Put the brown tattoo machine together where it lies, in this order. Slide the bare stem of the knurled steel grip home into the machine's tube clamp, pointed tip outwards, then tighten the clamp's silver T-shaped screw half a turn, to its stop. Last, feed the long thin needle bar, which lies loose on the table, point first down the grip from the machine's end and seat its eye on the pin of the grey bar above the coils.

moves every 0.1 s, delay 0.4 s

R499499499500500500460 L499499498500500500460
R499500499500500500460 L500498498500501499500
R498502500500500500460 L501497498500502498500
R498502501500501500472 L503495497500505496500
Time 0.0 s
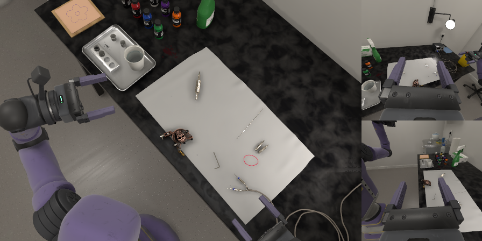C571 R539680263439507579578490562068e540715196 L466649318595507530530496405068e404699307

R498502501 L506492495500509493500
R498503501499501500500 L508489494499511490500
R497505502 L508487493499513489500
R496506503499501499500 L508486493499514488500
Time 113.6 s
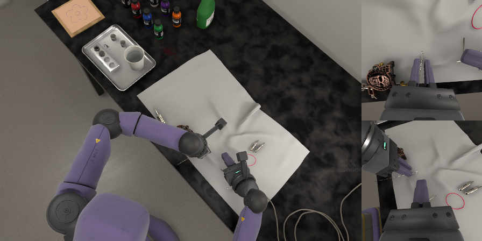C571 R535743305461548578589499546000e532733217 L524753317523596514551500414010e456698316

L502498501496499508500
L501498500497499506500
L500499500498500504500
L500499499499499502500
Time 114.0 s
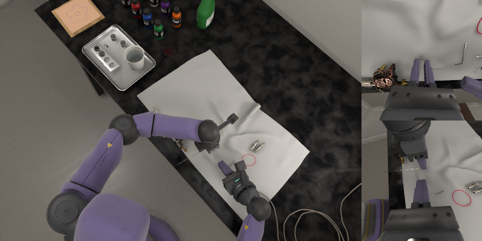C571 R533743301454547575585500553000e533733214 L527752318505600503551500414010e467698312

L499499499500490501500
L498499499500480500500
L498499499500467500500
L498500499501455500500e504499497
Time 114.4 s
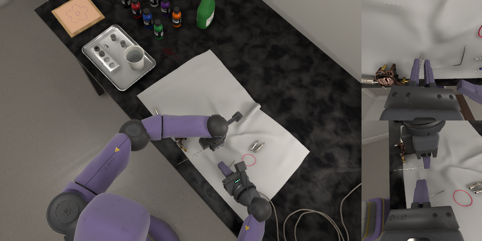C571 R533743301454547575585500553000e533733214 L527752318500600500554500416010e471698309

L499500499501450500500
L499499499500448499500
L498499498500447499500
L498499498500447500500
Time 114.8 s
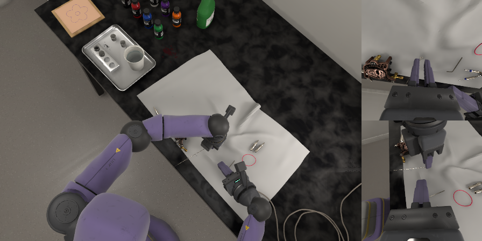C571 R533743301454547575585500553000e533733214 L527752319499600501591501458010e472698308

L498499499500447500500e505499497
L498499499501447500500
L498499499501447500500
L498499498500447500500
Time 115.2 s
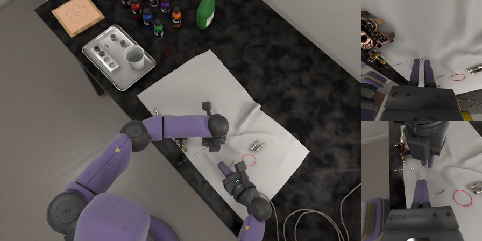C571 R533743301454547575585500553000e533733214 L527752318500600500596500528010e472698309

L498499498500447500500
L498499499500448500500e504499497
L498499499500451499500
L498499499501454499500
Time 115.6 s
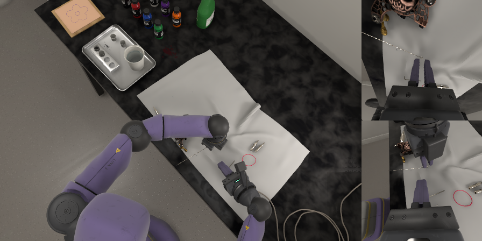C571 R533743301454547575585500553000e533733214 L527752318500600500545500589010e472698309

L498500498500463500500
L498500498500475500500
L498501499500487500500
L498503499
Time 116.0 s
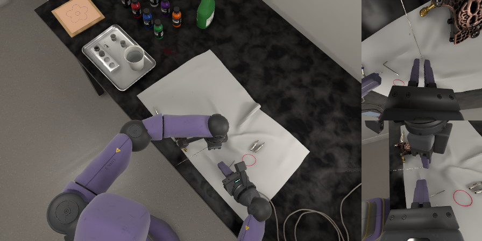C571 R533743301454547575585500553000e533733214 L527752319500600501464499593010e472698309

L499504498
L499504498
hold
hold
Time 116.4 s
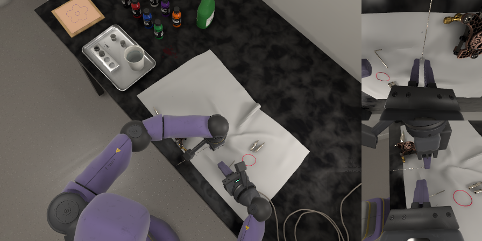C571 R533743301454547575585500553000e533733214 L527753319500600500448500586010e472699309

L498499499
hold
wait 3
L497499499
hold
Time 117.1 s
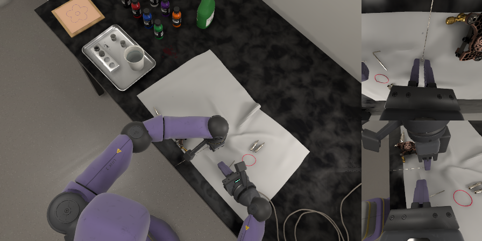C571 R533743301454547575585500553000e533733214 L527755319500600500449500586010e472699308

hold
L498499498
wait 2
L498499499500500500503
hold
L498499499500500500495
hold
